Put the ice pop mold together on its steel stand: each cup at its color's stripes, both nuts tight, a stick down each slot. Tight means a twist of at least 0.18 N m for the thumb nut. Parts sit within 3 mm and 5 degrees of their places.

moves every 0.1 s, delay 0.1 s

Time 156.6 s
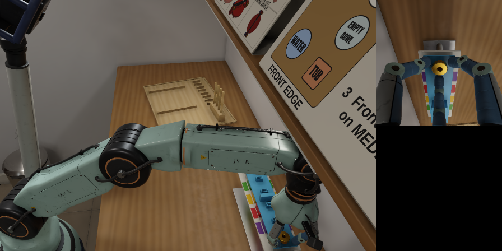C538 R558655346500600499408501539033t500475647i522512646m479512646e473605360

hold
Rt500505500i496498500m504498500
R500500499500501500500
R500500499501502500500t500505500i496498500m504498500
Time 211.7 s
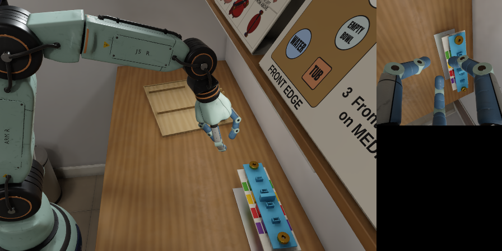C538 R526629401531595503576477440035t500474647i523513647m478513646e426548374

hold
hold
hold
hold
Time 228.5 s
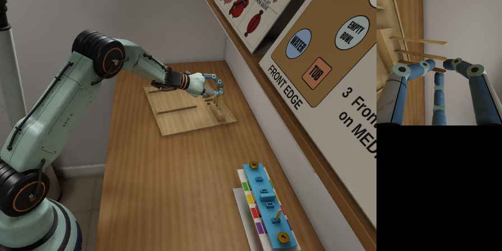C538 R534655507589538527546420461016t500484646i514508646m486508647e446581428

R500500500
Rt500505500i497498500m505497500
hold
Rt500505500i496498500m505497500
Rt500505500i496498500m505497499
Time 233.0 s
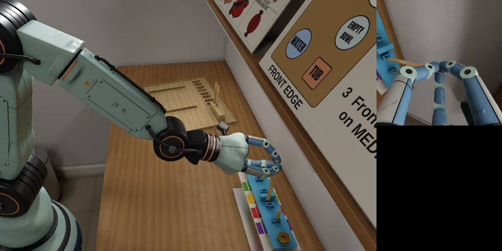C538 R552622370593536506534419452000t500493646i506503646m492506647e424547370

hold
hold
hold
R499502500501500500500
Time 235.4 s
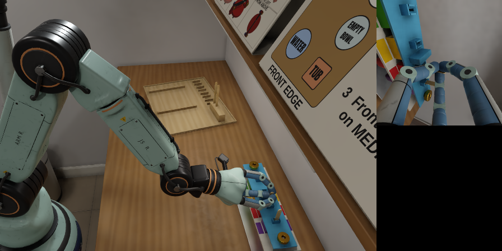C538 R554649370593536507534420450001t500492646i507503646m491506647e445555370

Rt500496500i504502500m497502500
Rt500493500i507504500m495503499
Rt500494500i507504500m495502499
Ri504503500m497501500
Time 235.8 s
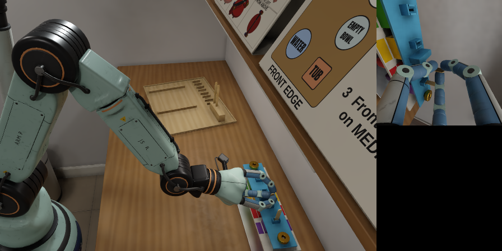C538 R554648370593536507534420450013t500486646i512506646m487508646e445555370

Rt500498500
hold
hold
R494497500
R483493499
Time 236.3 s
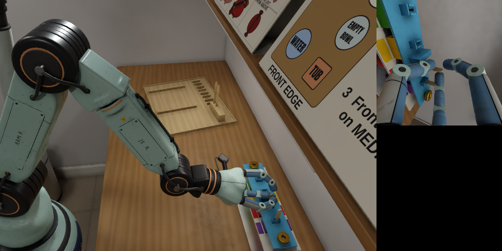C538 R553648370593536507535420450016t500484646i514508646m486509647e445555370

R474491504
R472491513500499500500
R477493527500498500500
R482497543
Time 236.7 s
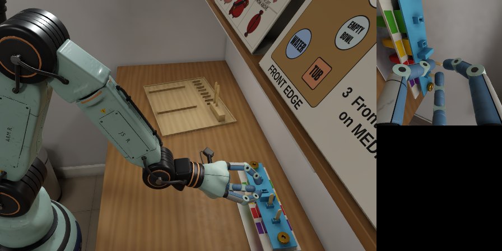C538 R541644376593536508535420451016t500484646i514508646m486509647e434550371

R486500554500498500500
R487502560499497500500
R488503562499496500500
R488503562500496500500
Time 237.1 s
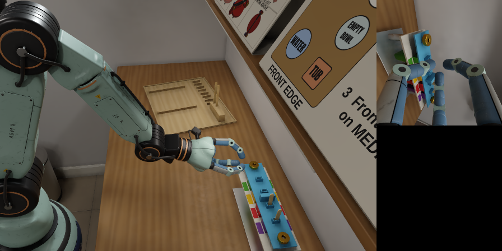C538 R536645398593536510536420453016t500484646i514508646m486509647e433550376

R488502561500496500500
R488502561500496500500
R488502562500495500500
R487502563500495500500
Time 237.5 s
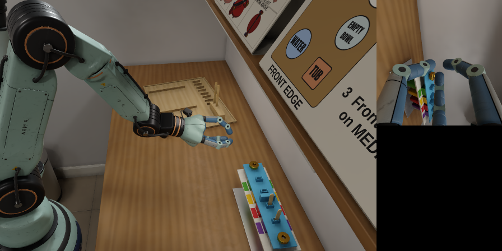C538 R531646426592536515539420455016t500484646i514508646m486509647e435552384

R487502562500496500500
R488502561500496500500
R488502561500495500500
R488502561500495500500
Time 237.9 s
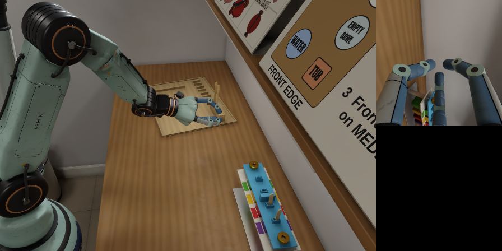C538 R526647453591536520541419458016t500484646i514508646m486509647e437556395

R488502561500496500500
R487502561500496500500
R487502562500496500500
R488502561500497500500
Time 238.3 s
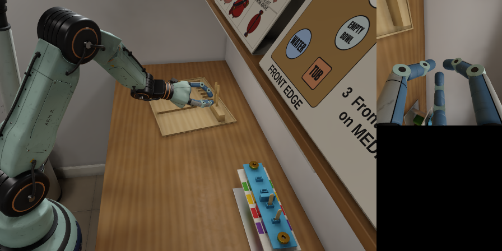C538 R520648484590536525544419460016t500484646i514508646m486509647e438564413

R491503558500497500500
R497505552500497500500
R504506539
R510506524
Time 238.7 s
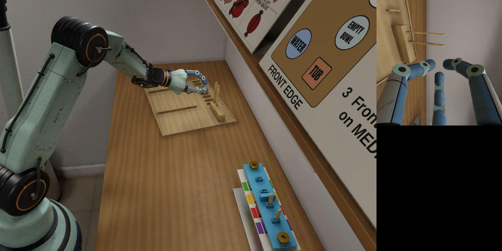C538 R519650506589537527545419462016t500484646i514508646m486509647e438573426

R511505511
R506503503
hold
R500499500500499499500
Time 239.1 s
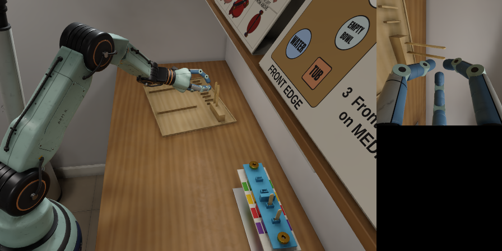C538 R521651509589537528545419462016t500484646i514508646m486509647e439576428

hold
hold
R507503502
R514506505501501501500
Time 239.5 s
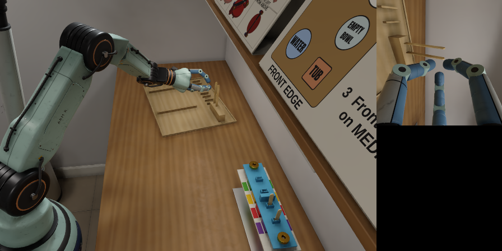C538 R522651510589536528545419462016t500484646i514508646m486509647e439576428

R518507506
R518507506500501500500
R515507505
R513506504
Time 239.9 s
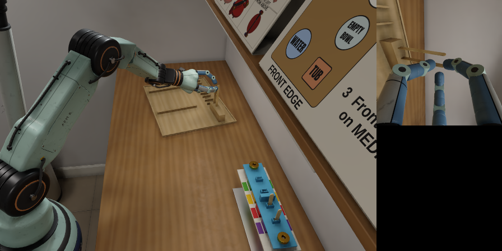C538 R529654512589537527545419461016t500484646i514508646m486509647e443581430

R508504502
R503501501
hold
hold
Rt500504500i496498500m504497500
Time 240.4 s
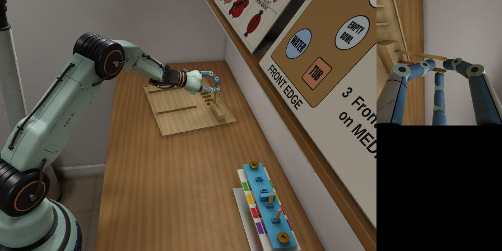C538 R532655513589536527545419461016t500484646i514508646m486509647e444584432

hold
Rt500504500m505497500
Rt500504500i496498500m505497500
Rt500504500i496498500m505497500
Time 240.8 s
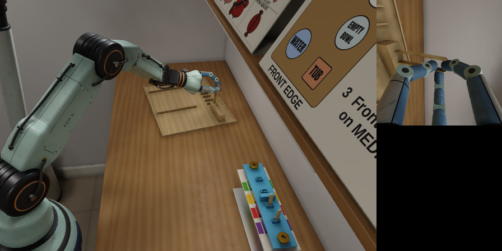C538 R532655513589536527545419461007t500489646i510506646m490506647e444584432

Rt500504500i496498500m503498499
Rt500499500i495497500m501500499
Rt500499500i495497500
Rt500503499i496499498m507496497
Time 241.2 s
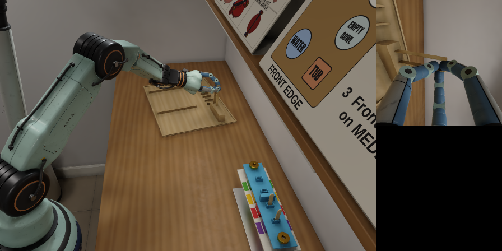C538 R532655513589536527545419461004t500490647i508504647m490506648e444584432

Rt500507497i493497495m511494495
Rt500510495i490495492m514492492
Ri489495492
Ri489495493
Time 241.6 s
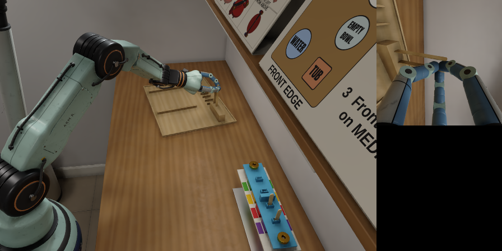C538 R532655513589536527545419461000t500492646i507502646m492505647e444584432

Ri490496494
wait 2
R500487500
R500474499
R500463496
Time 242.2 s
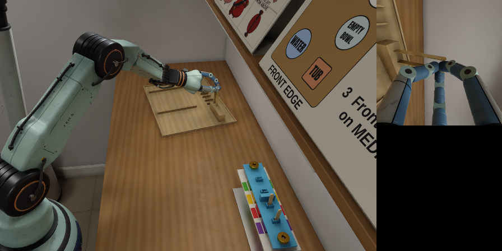C538 R532652513589536527545419461000t500492646i507502646m492505647e443581430

R501460489500501500500i491497495m513492492
R503463474500502500500
R505471459500502500500
R507477449500502500500
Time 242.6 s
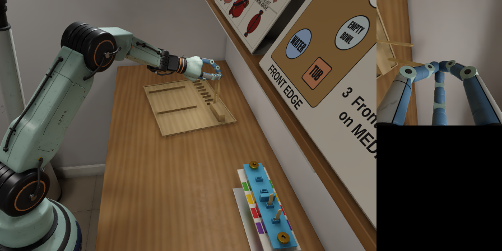C538 R533636505590536526544419460000t500492646i507503646m492505647e441570419

R508480443500503500500
R508483439500504500500
R507487439500504500500
R507490439500504500500
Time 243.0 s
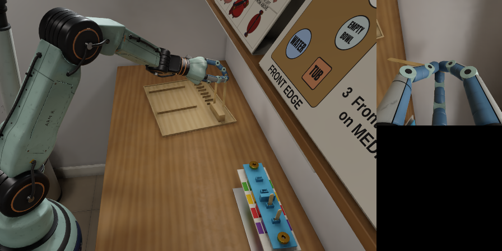C538 R535628483591536523542419459000t500492646i507503646m492505647e438561406

R508491439500504500500
R508492438500504500500
R507492438500505500500
R507492438500505500500
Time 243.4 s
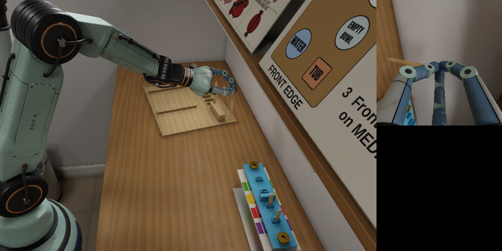C538 R539624452592535518539419456000t500492646i507503646m492505647e432551387

R508492438500504500500i490498495m514492491
R508492439500504500500
R508492438499505500500
R508494437499504500500
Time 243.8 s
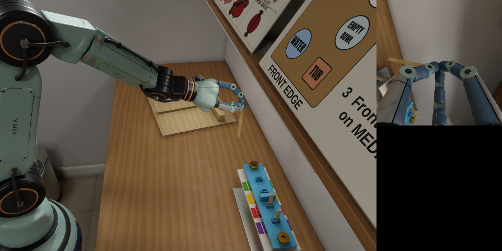C538 R542620424593535513537419454000t500492646i507503646m493505647e424547377

R507497437500504500500t501507497i491498496
R507500437500504500500
R508503440500503499500
R510506448500503499500
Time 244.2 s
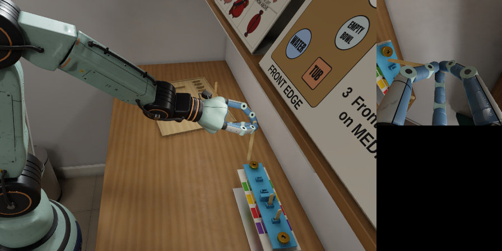C538 R544619400593535509534419452000t500492646i507503646m493506647e420546373

R512508459
R515509475
R516509489
R511506497t501507496i490499495
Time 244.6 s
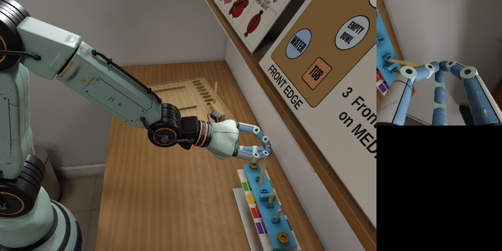C538 R550622381594534506533419451000t500492646i507503646m493506647e425547372

hold
hold
hold
R500502500501502500500
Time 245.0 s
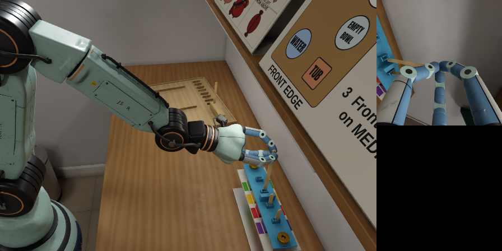C538 R552623381594534506533419451000t500493646i507503646m493506647e426547372

R500504500502502499500
R499506500502501499500t501507497i491499496m514491491
R499507500t501507497
R500510500t501507497
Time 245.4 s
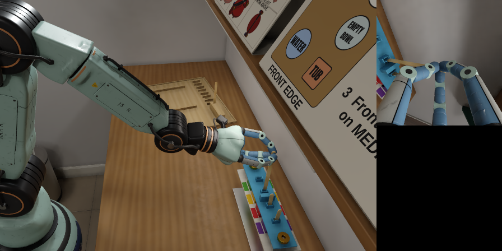C538 R552625381594533505531420449000t500493646i507503646m493506647e427548372

R500513500t501507497
R500519500t501507496
R500524500t501507496
R500527500t502507496
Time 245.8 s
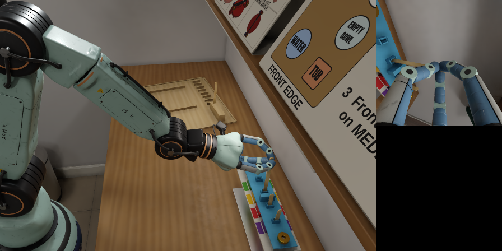C538 R552631381594533505531420449000t500493646i507503646m493506647e431549372

R500528500t502506496
R500526500t502506496
R499523500t502507497
R499519500t502507497
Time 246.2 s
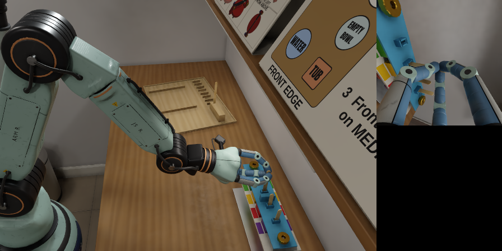C538 R552643381594533505531420449000t500493646i507503646m493506647e440553373

R500514500t502507497
R500510500t502507496
R500506500t502507496m515491490
Rt502507496
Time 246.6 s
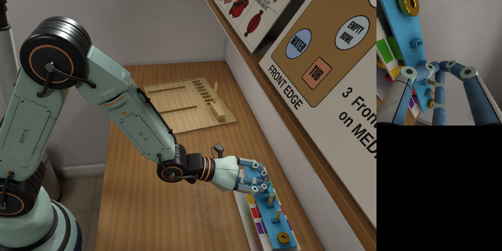C538 R552650381594533505531420449000t500493646i507503646m493506647e446556374

Rt502506496
R499500500t502506496
Rt502506496
Rt502507497
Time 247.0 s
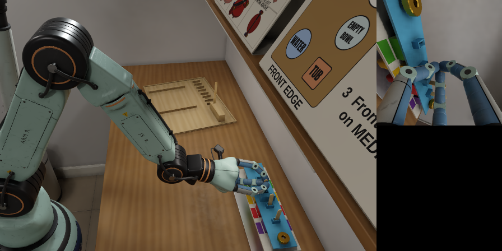C538 R552650381594533505531420449000t500493646i507503646m493506647e446556374

R500500500t502507497
Rt501503499i495500498m508495496
Rt500500499i500499500m501500500
Rt500498500i502501500m498501500
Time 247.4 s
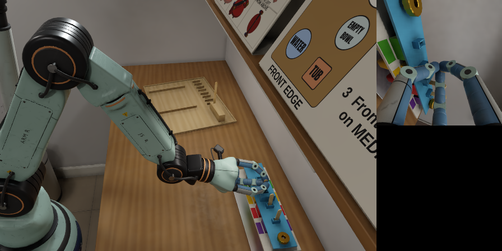C538 R552650381594533505531420449001t500492646i507503646m492506647e446556374

Rt500496500i504502500m497502500
Rt500493500i506505500m494503499
Rt500493500i506505500m494502499
Rt500496500i504503500m496501499
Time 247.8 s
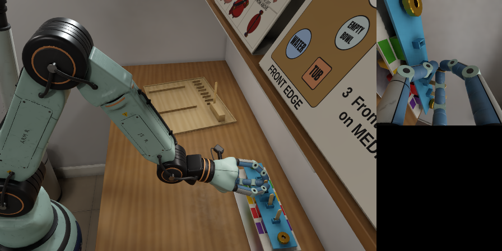C538 R552650381594533505531420449008t500488646i510505646m489508647e446556374

Rm499500500
Rm500499500
hold
R494497500
R483494500
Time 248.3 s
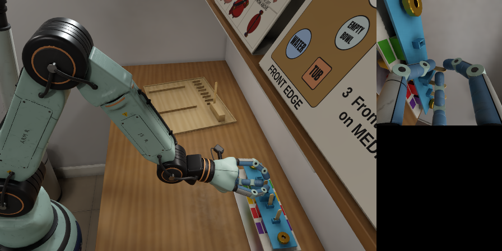C538 R551650381594533505531420449016t500484646i514508646m486508647e445556374

R475492504
R473491512
R476493525500499500500
R482497540500498501500
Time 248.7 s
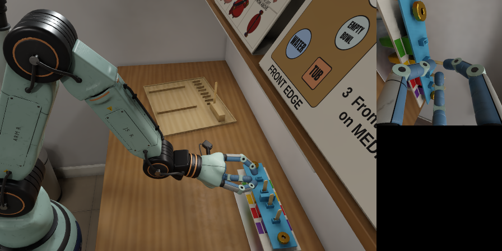C538 R542647384594533505531420449016t500484646i514508646m486508647e438552374

R486500552499497501500
R487501558499497500500
R488501561500496500500
R488501560500496501500
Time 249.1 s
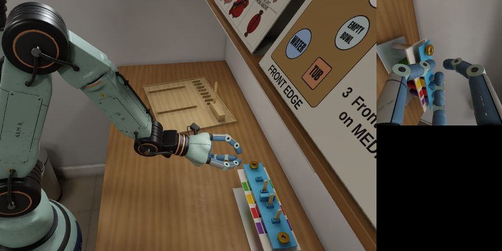C538 R534646408594534508533419451016t500484646i514508646m486508647e436552382

R488501559499496501500
R488501560499495500500
R488502561500495500500
R488501560500495501500
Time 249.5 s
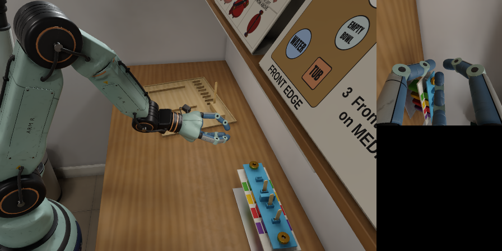C538 R530647431593534513536419454016t500484646i514508646m486508647e437554389

R488501559500495501500
R488501560500495500500
R488501560500496500500
R488501559500496501500
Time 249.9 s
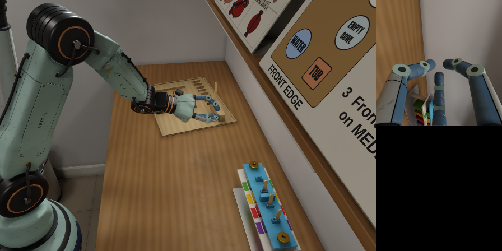C538 R524647461592535519540419456016t500484646i514508646m486508647e438559404

R487501560499495501500
R488501559499495500500
R488501560500496500500
R488501560500496500500
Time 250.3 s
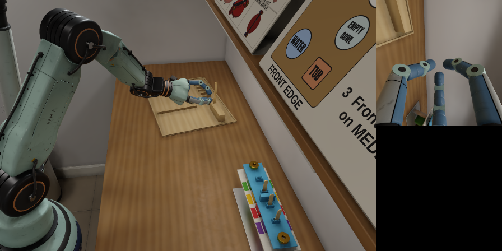C538 R519648488590536524543419460016t500484646i514508646m486508647e437567417

R491502556
R498504549500497500500
R505506536
R511506522
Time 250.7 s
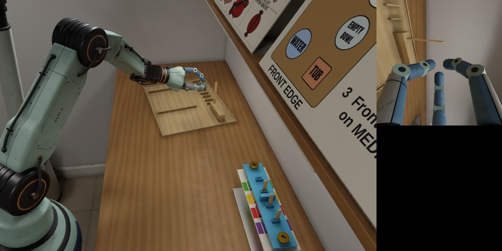C538 R517649511589537527545419462016t500484646i514508646m486508647e437577429

R511504510501499500500
R506502503
R501501500500499500500
hold
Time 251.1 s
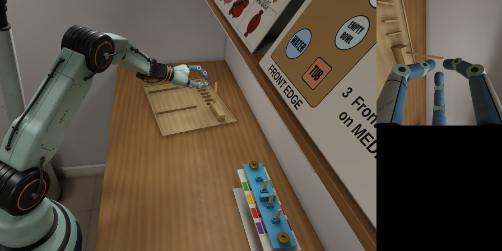C538 R520651516589537528545420462016t500484646i514508646m486508647e438579431

R500500500
R504502501
R510505504500501500500
R515508505
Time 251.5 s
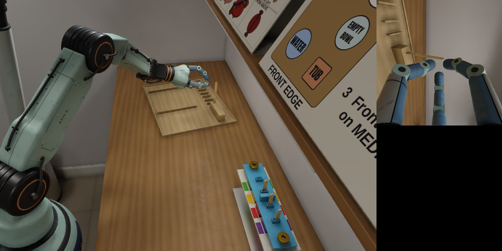C538 R521651516589537528545419462016t500484646i514508646m486508647e439581432

R517508505
R516507505
R515505505
R511505503
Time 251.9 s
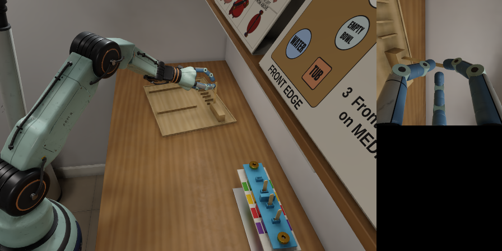C538 R528655518589537527545419462016t500484646i514508646m486508647e443586434

hold
R500500501
hold
hold
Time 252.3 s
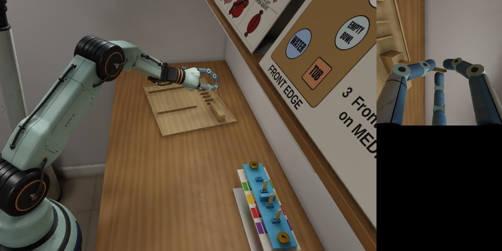C538 R530655519589537527545419462016t500484646i514508646m486508647e443587435

Rt500504500i496498500m504498500
hold
Ri496498500m504498500
Rt500504501i496498500m505497500
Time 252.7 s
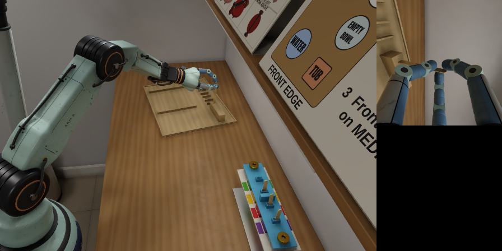C538 R530655519589537527545419462009t500488646i511506647m489506647e443587435

Rt500504501i496498500
Rt500504500i496498500m505497500
Rt500500499i495497499m500500499
Rt500502499i496498499m503498498
